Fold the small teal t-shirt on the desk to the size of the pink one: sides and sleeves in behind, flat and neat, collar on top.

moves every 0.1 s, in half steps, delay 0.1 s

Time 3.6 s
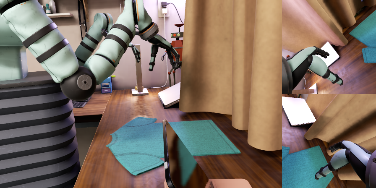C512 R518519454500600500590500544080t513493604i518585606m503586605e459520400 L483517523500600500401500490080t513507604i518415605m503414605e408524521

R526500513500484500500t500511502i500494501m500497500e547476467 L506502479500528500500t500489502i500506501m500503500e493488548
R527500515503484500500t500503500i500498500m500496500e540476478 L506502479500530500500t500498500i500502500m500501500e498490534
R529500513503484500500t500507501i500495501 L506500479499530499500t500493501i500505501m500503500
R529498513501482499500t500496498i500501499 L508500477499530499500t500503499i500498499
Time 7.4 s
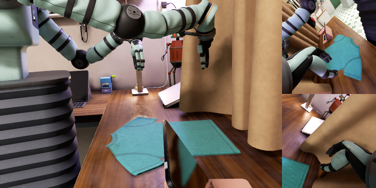C512 R557523475500600500534500594035t513515605i518564606m504564605e490484412 L494523495500600500469500595036t513485604i518437605m504437605e426512530

R499532499e506540503 L497530500e503508555
R499540499499500501500e506550500 L499540501e504518551
R499550499e507556498 L500548500e504522545
R499550499e506558497 L499550499e504526537
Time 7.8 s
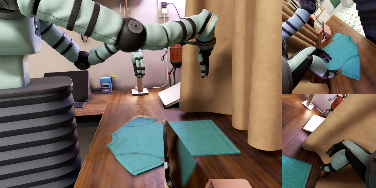C512 R557533475499600500534501594035t513515605i518564606m504564605e491496412 L494533495500600500469500595036t513485604i518436605m504437605e427515542

R497542497e506556497 L499542499499500501500e505526530
R496536499e507552498 L499534499e508526527
R497536500e508552497 L497536500e508528524
R499536499e510552495 L497538500e508530524
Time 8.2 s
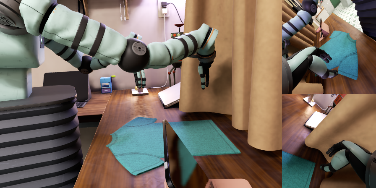C512 R557543475499600500534501594035t513515605i518564606m504564605e493509410 L494543495499600500469500595036t513485604i518436605m504437605e428522548

R497534497e510554495 L499534499e511530524
R497534497e510554495 L499534499e512528522
R499536499e511552497 L499536499e509528522
R497536500e511552497 L499538499e509528522
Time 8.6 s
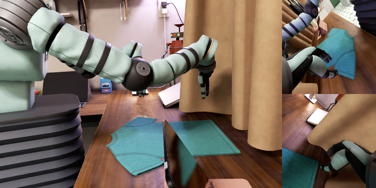C512 R557552474499600500534501594035t513515605i518564606m504564605e494521409 L494552495499600500469500595036t513485604i518436605m504437605e430528553

R496534499e513552495 L499534499e512528522
R497536497e514552494 L499534499e512528522
R499534499e515550492 L499534499e513526524
R497530500e517550491 L497534500e514522526
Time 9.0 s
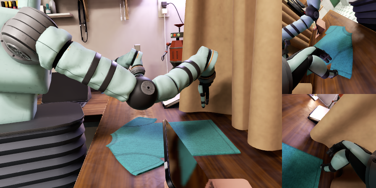C512 R557561475499600500534501594035t513515605i518564606m504564605e497534406 L494561495499600500469500595036t513485604i518436605m504437605e432534559

R499524499e520548491 L497526500e516516529
R497514497e521538489 L499514499500500497500e518508528
R497500497501500499500e514516491 Le512492519
R497492500e506498497
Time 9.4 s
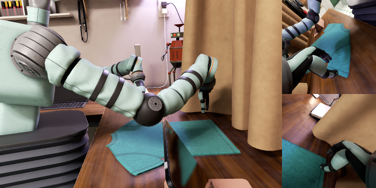C512 R557565475500600500534500594035t513515605i518564606m504564605e501542403 L494565495500600500469500595036t513485604i518436605m504437605e436535565

L496494499
hold
hold
R499514499 L499514499
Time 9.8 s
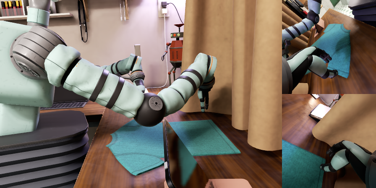C512 R557564475500600500534500594035t513515605i518564606m504564605e501541403 L494564495500600500469500595036t513485604i518436605m504437605e436535565

R497524497 L497526497
R496528496 L497530497
R494528497 L494528497
R496528499 L494528497
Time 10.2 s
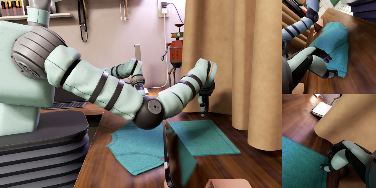C512 R556571474500600500534500594035t513515605i518564606m504564605e499544403 L493571494500600500469500595036t513485604i518436605m504437605e434538564

R496524499499500501500 L496528499501500501500
R497518497 L499518499
R499510499 L499508499
R497504500 L499504499
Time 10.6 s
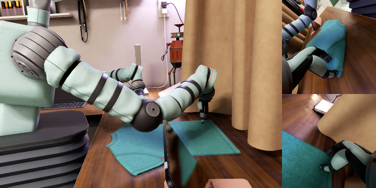C512 R556575474499600499534501594035t513515605i518564606m504564605e498545403 L493575494499600500469500595036t513485604i518436605m504437605e433540563

R496504499 L499504499
R497504497 L499504499
R499504499 L499504499
hold
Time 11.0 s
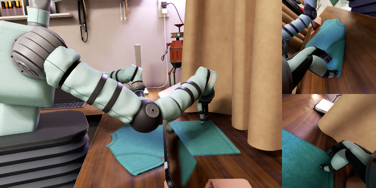C512 R556576474500600500534501594035t513515605i518563605m504564605e498546403 L493576494500600500469500595036t513485604i518437605m504437605e432541562

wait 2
R499502499 L499504499
R499504499t500502500i500498500m500498501 Lt500498500i500502500m500501500
R497504497t500506499i500496499m500499500 L499504499t500493500i500504500m500502500
R497504494t501514497i500491498m500496499 L500504497t501483497i500510498m500505499
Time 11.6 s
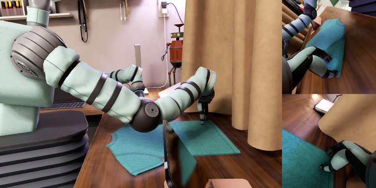C512 R556576474500600500534500594033t512516604i518562605m504563605e498546403 L493576494500600500469500595034t513484604i517438605m504438605e433541562

R498504493t502524493i500485496m500493498 L501504496t502473492i500517496m500508498
R498504493t503529489i499482494m500490497 L501504496t503470489i500520494m500511497
R497502494t503523491i499484495m500490498 L500502497m500509498
R497498494t502513495m500493499 L498500496t501491496i499509497m500506499
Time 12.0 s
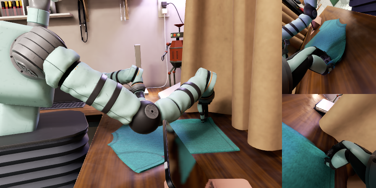C512 R556577473500600500534501594001t514537599i517549602m504553602e497546402 L494577493500600500469500595000t514462599i518450603m504448602e433542562

R497498494t501511496i500490497 L500500494t501494498i499508498m500503500
R497500494t501510496i500489497m500496500 L500500494t501495499m500503501
R496500493t501508497i500490497 L500500494t501496500i500507499
R497500492t501509497i500489497m500496500 L500500494t501494498i500508498m500503500
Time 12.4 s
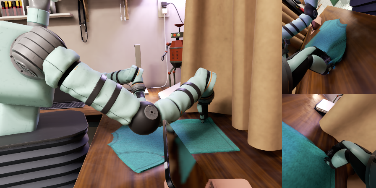C512 R555577472500600500534500594000t514537600i517550603m504551603e497547401 L494577492500600500469500595000t514463600i517451603m504451603e434542561

R498500493t501509497 L500502494t501493498
R498500493t501512495i500488496m500495499 L500502494t501491497i499509497m500503499
R497502492t502515493i500485494m500494498 L498502493t501488495i499510496m500504499
Rt502518491i500483493m500493497 L498502493t502484493i499513495m500505498
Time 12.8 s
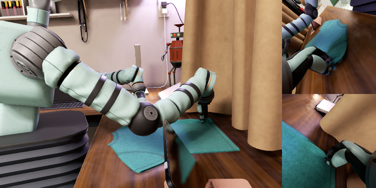C512 R555576472500600500534500594000t514537601i517549604m503549604e497547400 L494577492500600500469500595000t514464601i517452604m503452603e434542561

R498502493t503521489i499481492m500492497 L500502494t503479489i500517492m500507497
R498502493 L501502496t503478489m501507497
Lt503479489i501518492
Rt502518491i495484493m501495498 Lt504480490i503517493
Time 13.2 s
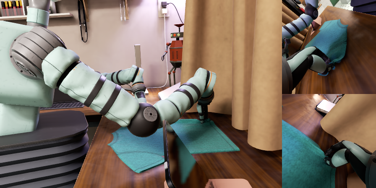C512 R554576471500600500534500594000t514538601i521547604m503546603e497547400 L494577491500600500469500595000t512463601i514452604m504453603e435542560

Rt502520490i496483493m501494498 Lt504479489i503518492m500507497
Rt503522488i494482492m501493497 Lt504477487i502519491
Rt503523487 Lm500508497
Rt505523487i498480490m501492496 Li500520491
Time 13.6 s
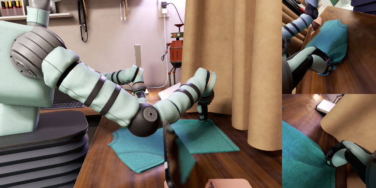C512 R555576471500600500534500594000t512538602i520546605m504546604e497547400 L494577491500600500469500595000t514463602i516452604m503455603e435542560

Lt503476487
Rt504524487
Lt503475486i499520490m500507496
Rm500491496
hold
Lm501506497
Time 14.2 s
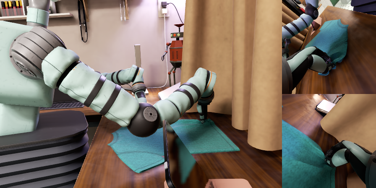C512 R555576471499600500534500594000t512538602i519547605m504547604e497547400 L494576491500600500469500595000t515464602i517453605m503457603e435542560

Rt505524486
L499502499
R500500497 L498496496
R498496496 L498490496
R500494494 L498482493i499521490
R500490494 L498476490t502475486
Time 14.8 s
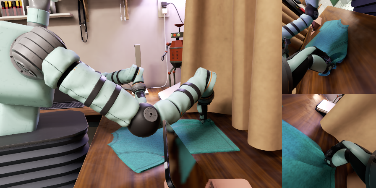C512 R555576470499600499534501594000t512538602i519547605m504547604e497547399 L494575490499600500469500595000t515464602i518453605m503457603e436541560

R497486494 L498472487m501506497
R497486494i497479489 L498472487t503474485
R497488494 L497472486m501507497
R498488493 L498472484
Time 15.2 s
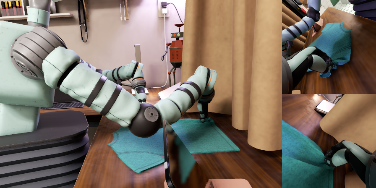C512 R555574469499600499534501594000t512538602i519547605m504547604e497547398 L494570488500600500469500595000t514464602i517453605m503457603e439538560

R500486492 L499470480
R500486492503500500500 L499470477t503473485i499522489
R497488492506500500500 L498472476503500500500
R497490492506500500500 L498472476506500500500
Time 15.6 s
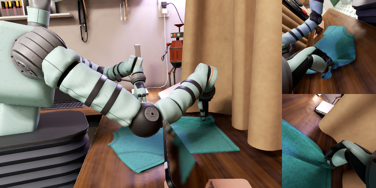C512 R555572468500600501534499594000t512538602i519547605m504547604e497547396 L494564483500600501469499595000t515464603i518453605m503457603e444534559

R498488490507500501500 L498472473508500500500m501508496e532484481
R498488490508500500500 L499474469508500500500t502473484
R498490487511500500500 L499478469508500500500
R498492487511500500500 L499480466511500500500
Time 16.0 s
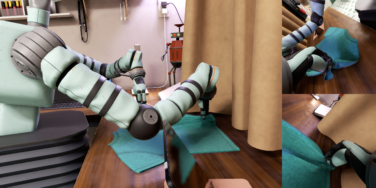C512 R555570466500600507534494594000t512538602i519547605m504547604e496548394 L494558477500600507469493595000t515464603i518453605m504457604e451530555

R498492487511500500500 L497482465513500501500
R497492489513500501500 L499484463513500501500
R497494489513500501500 L499488463514500500500
R500496489516500501500 L499492463514500500500t502472484
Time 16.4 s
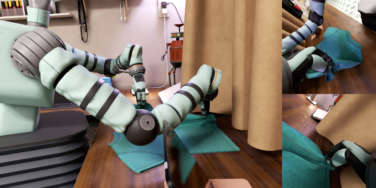C512 R555569464499599516534485593000t512538602i519546605m504546604e494550390 L494555470499599517469484594000t515464603i518453605m505457604e460524548

R498496490516500501500 L499494463514500500500
R497496489514500500500 L499498463514500500500
R498498490514500500500 L496502463514500500500
R498500490516500501500 L497506465514500500500
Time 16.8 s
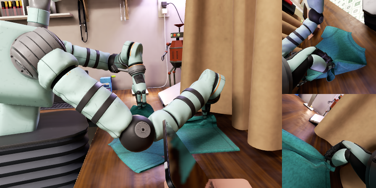C512 R555568462499596527534474590000t512538602i519546605m504546604e491553388 L494555462500596528469473591000t515464603i518453605m505457604e467518538

R497500492514500500500 L499508466514500500500
R497500492511502500500 L499510469511500500500
R498498496507502498500 L498506482506500500500
R499498499503500500500
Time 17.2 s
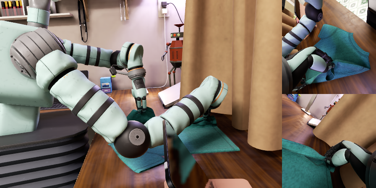C512 R555569460500593537535466587000t512538602i519546605m504546604e489556387 L495558455499593537469464588000t515463603i518453605m505457604e471516530

hold
hold
hold
hold
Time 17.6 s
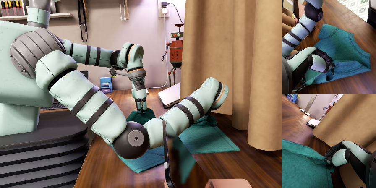C512 R555569460499593537534465587000t512538602i519546605m504546604e489555387 L495558455500593537469464588000t515463603i518453605m505457604e471516530

R497496503
R496496504
hold
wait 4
R499500499506500500500 L498506487506500500500e505508480
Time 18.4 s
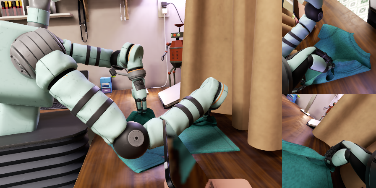C512 R555569460499593537534465587000t512538602i519546605m504546604e489556387 L495558455499593537469464588000t515463603i518453605m505457604e471516530

R498502496508500500500 L496516475510500498500
R498502493508500500500 L498518470508500500500
R498502496508500500500 L498518473508500500500
R497504500508500500500 L496520477508500500500
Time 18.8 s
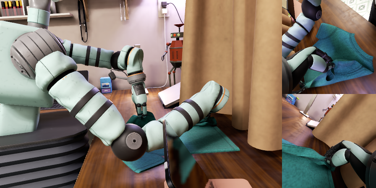C512 R555570459499590543534460585000t512538602i519546605m504546604e487557387 L495561450499590543469459586000t515463603i518453605m505457604e473517521

R497504500506500500500 L497522480506500500500
R497504500503500500500 L499522483
R497504500503500500500 L498522484501500499500
R497502500 L497520486
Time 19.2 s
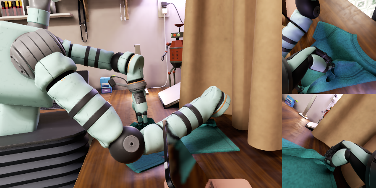C512 R555572459499589546534457583000t512538602i519546605m504546604e486559387 L495567446499588547469455584000t515463603i518453605m505457604e473519516

R497502500 L497518489
R499502501 L497518492
R499502501 L497516492
R497502503 L498514493
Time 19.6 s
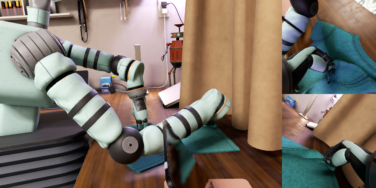C512 R555573459499588547534456583000t512538602i519546605m504546604e485559387 L494572443500588547469455584000t515463603i518453605m505457604e473522513

R496502502 L498512496
R497500500
hold
hold
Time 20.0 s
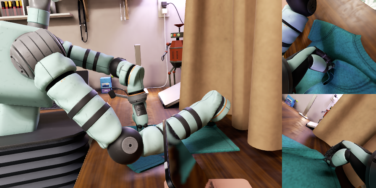C512 R555574459499588547534456583000t512538602i519546605m504546604e485559387 L494574442500588547469455584000t515463603i518453606m505457604e472523512

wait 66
L497496497
R497496500 L497496492
R497496497 L498496490
Ri497480490 L498496490t502473484
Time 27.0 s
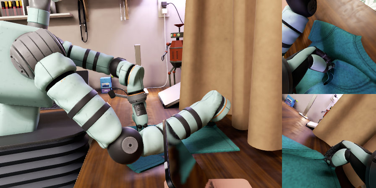C512 R555574459499588547534456583000t512538602i519546605m504546604e485559387 L494574441500588547469455584000t515463603i518453606m505457604e472523511

R496498496494500500500t503518491i497485493m500493497 L500498492494500500500t500480490i498517492m499505497
R496498493487500499500t501503499i498495498m499499499 L500498494489500500500t498494497i499507497m499499499
R496498496486500498500t501491502i500503500m499504501 L498498496486500500500t497507501i499497500m499493501
R496498496487500499500t502490503 L498498496486500500500i499499500m500494502
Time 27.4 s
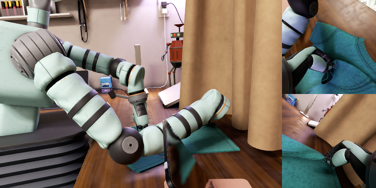C512 R554574458500591541534461586000t511537602i516548605m503547605e486558386 L495574439499591542469460586000t515464603i518453606m503456604e471525512

R496496496486500500500t502487502i502506500m500507501e509492505 L500496497486500498500t498512502i499494500m500490502
R497496497486500500500t501493501i501504500m500503500 L500496497486500498500t499507501i500497500m500496501
R497496497487500499500t500494500i500506500m500505500 L500496497487500499500t500507501i500494500m500494500
R496496496487500499500t500499500i500502500m500502500 L500498497486500500500t500501500i500498500m500499500
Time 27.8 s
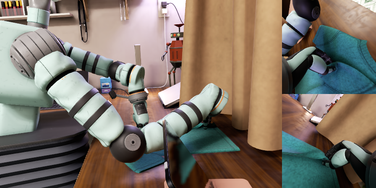C512 R554574457500595532534470589014t513525605i518552605m503553605e487557386 L495574437500595532469469590014t512474605i518448605m503447606e470528515

R496494496486500500500t500496500i500505500m500505500 L500496497486500500500t500504500i500495500m500495500
R496494496486500500500t500498500i500502500m500502500 L500496497486500500500t500501500i500499500m500499500
R494494497487500499500t500495500i500505500m500504500 L498496496487500499500t500506500i500495500m500495500
R497494497487500499500m500503500 L497496497487500499500t500504500i500496500
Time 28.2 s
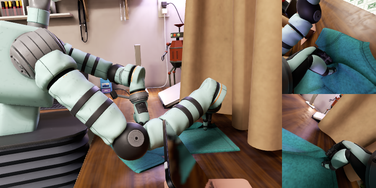C512 R554574455499598522534479592021t513522605i518557605m503557605e489555385 L496574436499598522469479593020t512477605i518445605m503444606e468532518

R497496497492500500500
hold
hold
R499496501
hold
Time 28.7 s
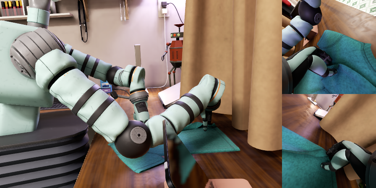C512 R554574455499598517535484592027t513519605i518560605m503560605e490554385 L495574436500598518469483594028t512481605i518441605m503440606e467533519

R497496500
R496496496497506500500 L498496496497500500500
R494494492496512499500 L498496487494500500500e494512492
R495494490496514499500 L498494484494500500500e495514490
R495494490494516500500 L498494487496500499500e498508493
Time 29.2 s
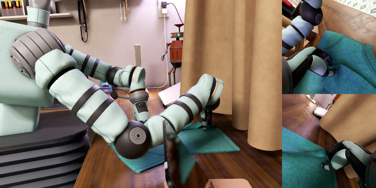C512 R553574453501599515540486591027t513519605i518560605m503560605e489554383 L496574434499599515469485594028t512481605i518441605m503440606e466535518

R495494490494516500500 L498494487496500499500
R495494490494514497500 L498494487494500500500
R495494490494514497500 L497494489494500500500
R495492490496514499500 L497492486493500499500
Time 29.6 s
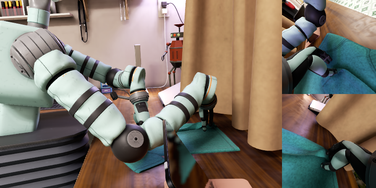C512 R553573451503599511550489586027t513519605i518560605m503560605e488555381 L496573430499599512469489594028t512481605i518441605m503440606e466535516

R495492490496514499500 L497492486
R494492492493514499500 L498492487496500499500
R494490492493516499500 L498490487494500500500
R495488490496516499500 L498488487494500500500
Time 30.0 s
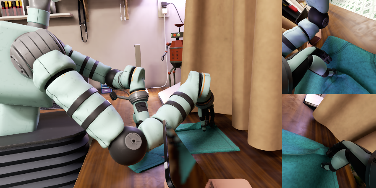C512 R552572448505600506559492580027t513519605i518560605m503560605e487556380 L496572427500600508469493595028t512481605i518441605m503440606e466536514

R495486490496514499500 L498484487494500500500
R495486490494512497500 L497484489494500500500
R497488494497508497500 L497488494
L499494499499500499500
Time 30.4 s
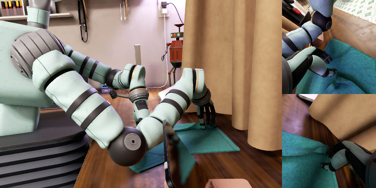C512 R552570446506600502567494574027t513519605i518560605m503560605e487556379 L495570424499600504469496595028t512481605i518441605m503440606e466536513

hold
hold
R496496504497496503500 L497494506497496500500
R492494509494490503500 L499492510494492500500
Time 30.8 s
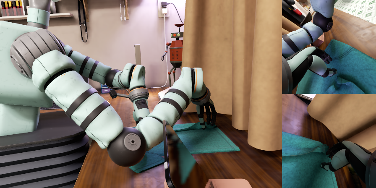C512 R552570446506600502568494574027t513519605i518560605m503560605e487555379 L496569424500600503469497595028t512481605i518441605m503440606e466536514

R490492510493488504500 L499492513493490499500
R489490512495488506500 L499490516491488497500
R485490513496486504500 L498492520492488500500
R481492515494486503500 L498494526492488500500
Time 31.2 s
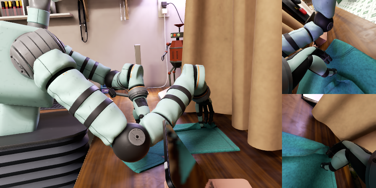C512 R550569448503600498561500580027t513519605i518560605m503560605e490553380 L496568427500600497461503592028t512481605i518441605m503440606e464538519

R475496518494488503500 L497496527492490500500
R468498519496492504500 L494500533494492500500
R461500521497494503500 L493504540497494500500
R458506521 L491508541497496500500
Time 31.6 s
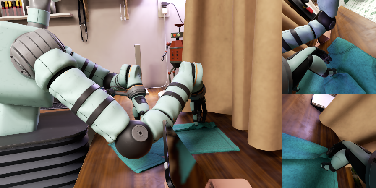C512 R544569452500600495554504584027t513519605i518560605m503560605e490553382 L496568433500600492454507589028t512481605i518441605m503440606e460541526

R461510518499498501500 L491514538
R467514515 L491518530
R483516506e485514508 L495520514
R499518499 L499518499
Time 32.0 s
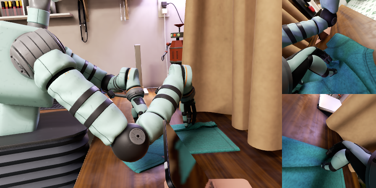C512 R537572456500600494553505585027t513519605i518560605m503560605e487556383 L494572441500600491453508588028t512481605i518441605m503440606e456544532

R508512497500502500500 L501510490
R513502498500504500500 L501502487
R514498500500506500500 L500498489
R514496500500508497500 L500498489
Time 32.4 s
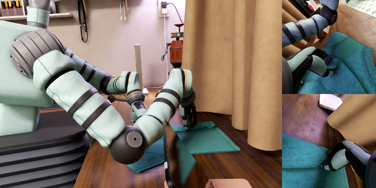C512 R539575455499600494554505584027t513519605i518560605m503559605e487556383 L495574439500600491453508588028t512481605i518441605m503440606e457545530

R517496499500508497500 L500498486
R518498498500508500500i499500501 L499498483
R518498498500508500500 L501498484
R518498498501508499500 L501498484
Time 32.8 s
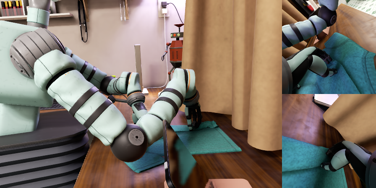C512 R543575454499600494559505580027t513519605i518560605m503559605e488555385 L495575435500600491453508588028t512481605i518441605m503440606e458545526

R520498497501508499500 L499496483
R520498497501510499500 L501496482
R521498495501510499500i500501500 L501496482
R520498494501510499500m501501500 L501498482
